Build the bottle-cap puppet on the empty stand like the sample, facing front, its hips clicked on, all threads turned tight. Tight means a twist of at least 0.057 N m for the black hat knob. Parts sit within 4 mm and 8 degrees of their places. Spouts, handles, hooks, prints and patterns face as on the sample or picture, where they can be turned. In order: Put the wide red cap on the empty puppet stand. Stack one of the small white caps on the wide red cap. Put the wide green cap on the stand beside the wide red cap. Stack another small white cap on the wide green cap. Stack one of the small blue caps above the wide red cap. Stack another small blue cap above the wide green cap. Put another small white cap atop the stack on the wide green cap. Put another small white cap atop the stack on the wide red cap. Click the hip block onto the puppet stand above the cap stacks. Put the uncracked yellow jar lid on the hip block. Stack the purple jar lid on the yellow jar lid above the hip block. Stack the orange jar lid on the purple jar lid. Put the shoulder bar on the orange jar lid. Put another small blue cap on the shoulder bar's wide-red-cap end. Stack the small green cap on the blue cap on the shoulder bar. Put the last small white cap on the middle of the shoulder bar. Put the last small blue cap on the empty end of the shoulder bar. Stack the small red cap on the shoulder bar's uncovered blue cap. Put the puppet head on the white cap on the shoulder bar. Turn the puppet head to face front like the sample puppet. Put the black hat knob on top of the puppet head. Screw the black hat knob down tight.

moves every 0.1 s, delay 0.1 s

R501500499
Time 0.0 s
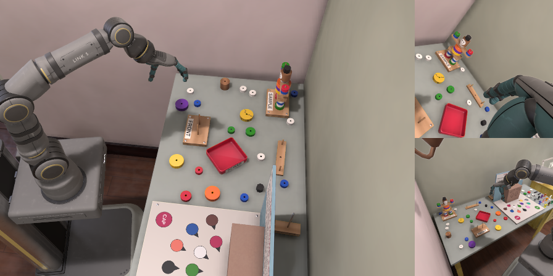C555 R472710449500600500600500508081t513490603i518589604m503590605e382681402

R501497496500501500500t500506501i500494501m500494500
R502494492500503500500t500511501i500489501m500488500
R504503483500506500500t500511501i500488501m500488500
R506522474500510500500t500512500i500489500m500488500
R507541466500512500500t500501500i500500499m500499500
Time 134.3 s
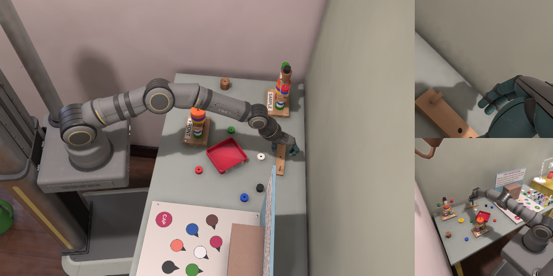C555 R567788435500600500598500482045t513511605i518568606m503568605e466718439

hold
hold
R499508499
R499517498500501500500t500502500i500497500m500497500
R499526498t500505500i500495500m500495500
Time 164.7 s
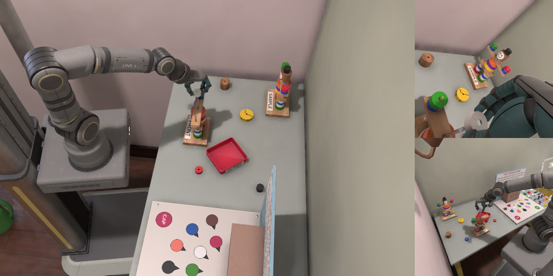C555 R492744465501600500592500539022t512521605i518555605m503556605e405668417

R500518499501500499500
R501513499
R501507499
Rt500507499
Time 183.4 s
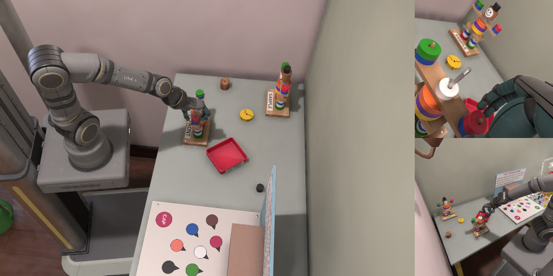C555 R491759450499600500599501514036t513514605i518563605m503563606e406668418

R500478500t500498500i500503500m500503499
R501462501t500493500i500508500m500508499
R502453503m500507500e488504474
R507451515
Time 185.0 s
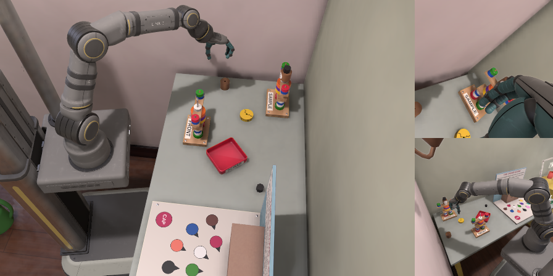C555 R511737504499600499598501522050t513508605i518571605m503571605e422676450

R522517550
R516531535501498499500
R510543520
R504550506
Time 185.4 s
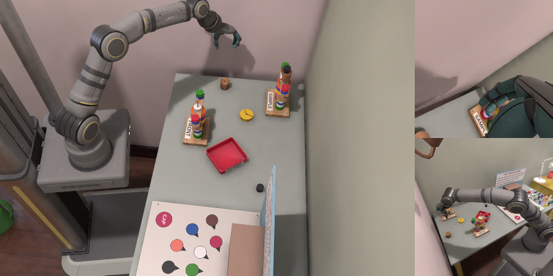C555 R518745521500600499597500525050t513508605i518571605m503571605e431689463

R502553501
R501553499
R501554498
R500553498
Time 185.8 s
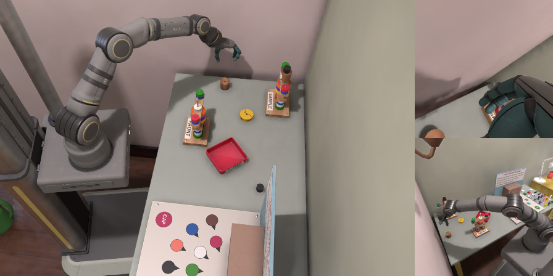C555 R519763522500600500597500525050t513508605i518571605m503571605e433694467

R500551498
R500544499
R500535499
R500520499
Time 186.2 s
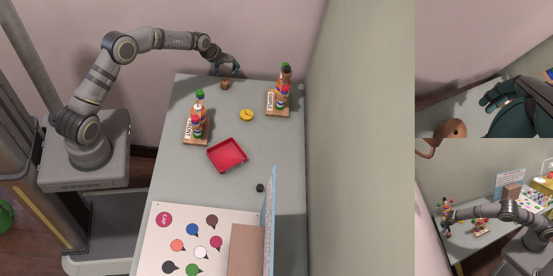C555 R518779522500600499597500525050t513508605i518571605m503571605e435700471

hold
R501501499
hold
hold
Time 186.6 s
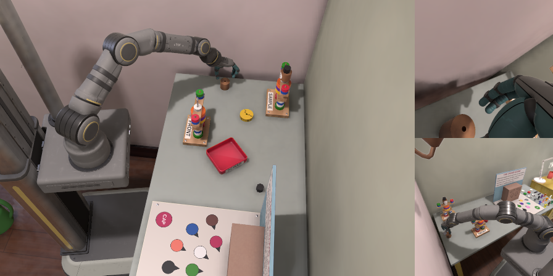C555 R518784522500600500597500525050t513508605i518571605m503571605e436703472

R500506499
R500512498
R500519498
R501522499t500503500i500497500m500497500
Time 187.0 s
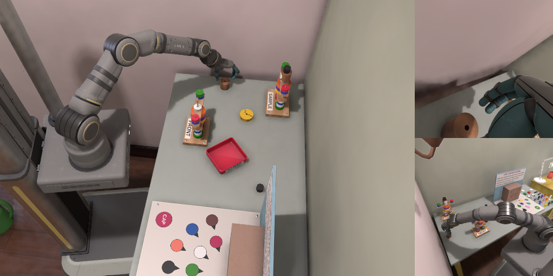C555 R519787522500600500597500525050t513508605i518571605m503571605e436704472

R500522499t500506500i500494500m500495500
R500519499m500495500
R500512499t500505500i500495500m500495500
Rt500504500i500495500m500495500
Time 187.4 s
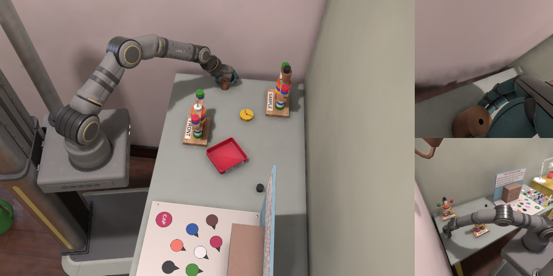C555 R519794522500600500597500525041t513513605i518566605m503566606e437708474

Rt500504500i500495500m500495500
Rt500504500i500496500m500494500
Rt500499500i500501500m500494500
Rt500502500i500499500m500499500
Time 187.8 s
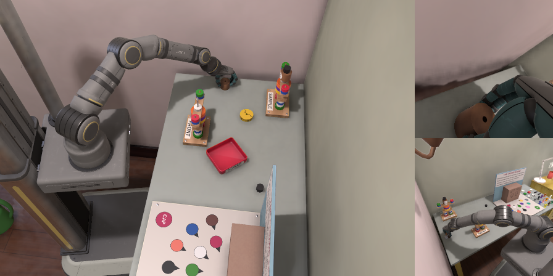C555 R519795522500600500597500525034t513514605i518562605m503561606e437709474

Rt500507499i500497500m500499499
R500494498t500511498i500495499
R500485496500499500500t500508499i500496500
R501473487500495500500i500495499m500497499
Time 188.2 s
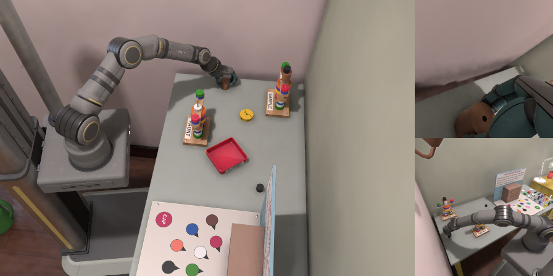C555 R519794522500600500597500525033t513516604i518562605m503561606e437709474

R502463473500490501500
R503457459500485501500t501507499
R503456450500482501500t501508499
R500456447500480500500t501509498i499495499
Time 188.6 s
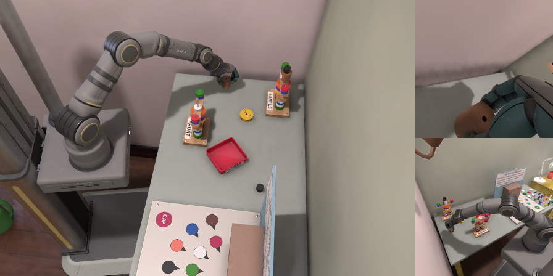C555 R519782512500600500593500536033t513515605i518562605m503561605e439697466

R497456446500479500500t501511498i499494499m500497499
R491454448500478500500
R486453449500477500500m500496499
R480453451500477501500e480475443
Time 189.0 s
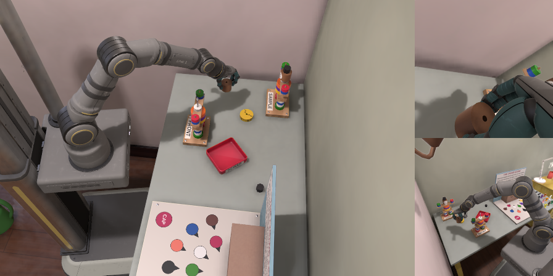C555 R518767494501600500581500558033t513516604i517562605m503561605e441683442

R475454453500477501500e472477454
R470455457500478501500
R465456461500478501500
R461457464500478501500
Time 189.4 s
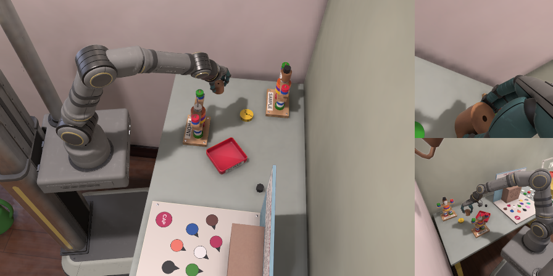C555 R509751478501600499563500578033t513516604i517562605m503560605e432674425

R459459466500479501500
R463469471500482501500
R471484478500486501500
R481497486500491501500
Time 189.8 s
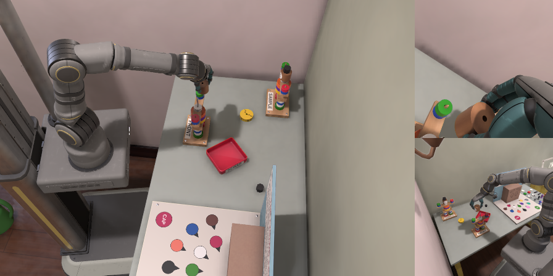C555 R496738467501600499543500590033t513516604i517562605m503560605e416669424

R491502493501495501500
hold
hold
hold
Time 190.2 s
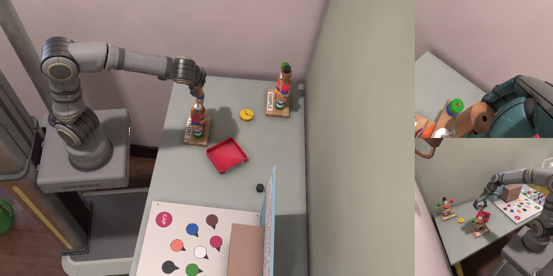C555 R492739465501600500537500593033t513516604i517562605m503560605e412668425

R501506499501500502500
R501513499502500503500
R501517498t499510498i500493499
R501516499
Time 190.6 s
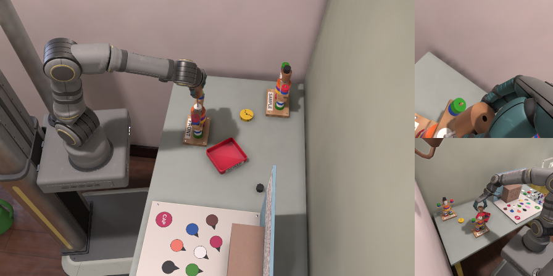C555 R492741465499600501537500593033t513516604i517562605m503560605e413668424

R501513499
R501510499
R501506499
hold
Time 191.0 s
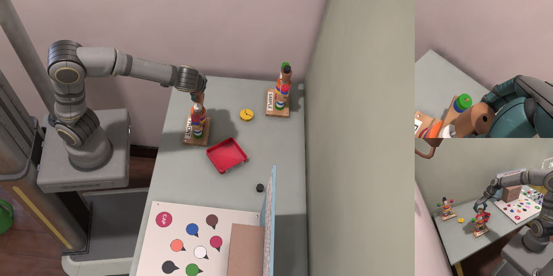C555 R492746464498600501537499593033t512516604i518561605m503560605e416669423

R500500500
hold
Rt502510499
R500501499
R501506499
R501512499
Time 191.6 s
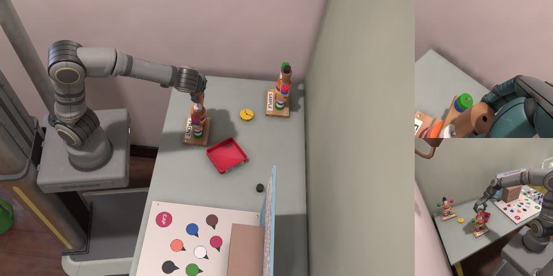C555 R492746464498600501537499593033t512516604i518561605m503560605e416669423

R501520500
R500524500
R500522499
R500516499t500508499i500495499m500498499
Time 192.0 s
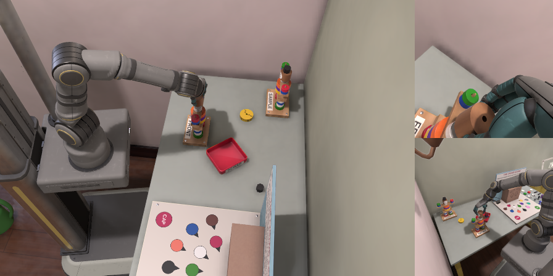C555 R492752464498600502537499593033t513516605i518561605m503560605e419669422

R500509499t500503500i500498500m500499500
Rt500499500i500501500m500501500
Rt500499500i500501500m500501500
Rt500498500i500502500m500502500
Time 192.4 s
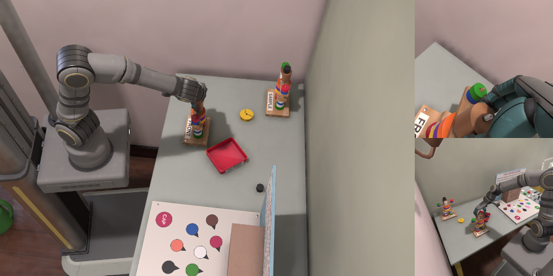C555 R492757464498600502537499593034t512515605i518562605m503561605e421670421

Rt500498500i500502500m500503500
Rt500495500i500506500m500507500
Rt500493500i500508500m500509500
hold
hold
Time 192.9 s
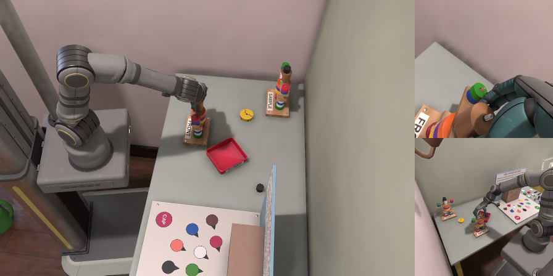C555 R492757464498600501537499593046t512510605i518568605m503568606e421670421

hold
hold
R500500500500502500500
R500500500500512501500
R500500500500523501500
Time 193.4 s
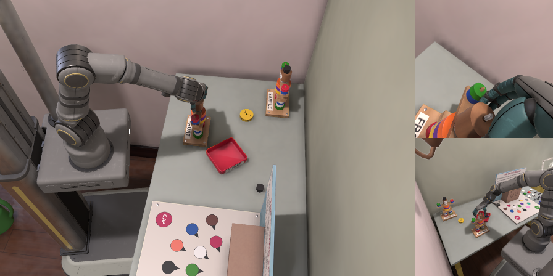C555 R492757464498600501538499592053t512506605i518572605m503572605e421670421

R500500499500532501500
R500500499499534500500
R501500499499535500500
R501499500499535500500
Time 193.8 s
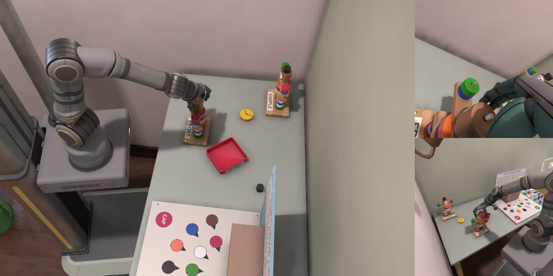C555 R492757464498600502569500573053t512506605i518572605m503572605e415668424

R501499500499535501500
R500499500500535501500
R500499499500535501500e486501518
R501499500500536500500
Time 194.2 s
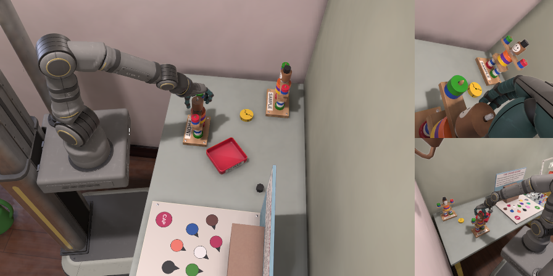C555 R492757464497600502592502539053t512506605i518572605m503572605e408668428

R501499499499536500500
R501501500499536501500
R500501500499536501500
R500502500499534501500
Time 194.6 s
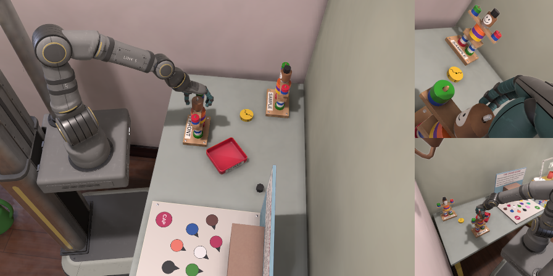C555 R492756464498600502600502502053t512506605i518572605m503572605e403670439

R500501500500523500500
R501500500500512500500
hold
R501499499
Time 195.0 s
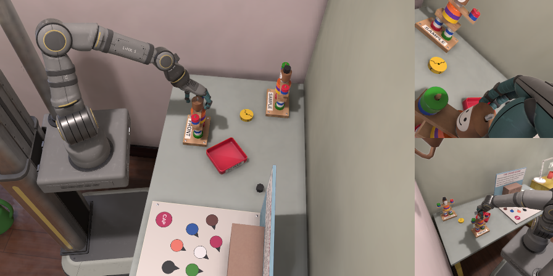C555 R492757464498600501596502471053t512506605i518572605m503572605e399675452

hold
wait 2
R502500499t500502500i500498500m501497500
Rt500504500i500495500m501495500
Rm500495500
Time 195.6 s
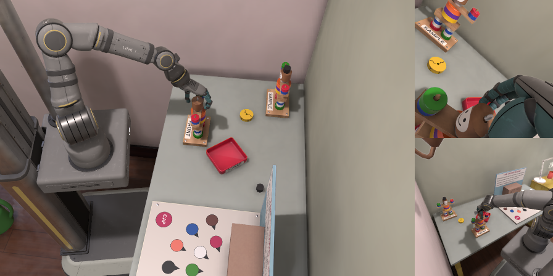C555 R492757464498600501596502471052t512506605i518571605m503571605e399675453

Rt500504500i500495500m500495500
Rt500504500i500495500m500495500
Ri500495500m500495500
Rt500504500i500495500m500495500
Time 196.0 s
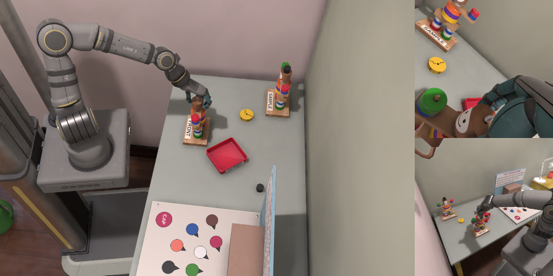C555 R493757464498600501596502471040t512512605i518564605m504564605e399675453

Rt500504500i500494500m500495500
Rt500505500i500495500m500494500
Rt500502500i500499500m500499500
Rt501506499i500497499m500499499
Rt501510498i500495498m500498498
R500499499500498500500
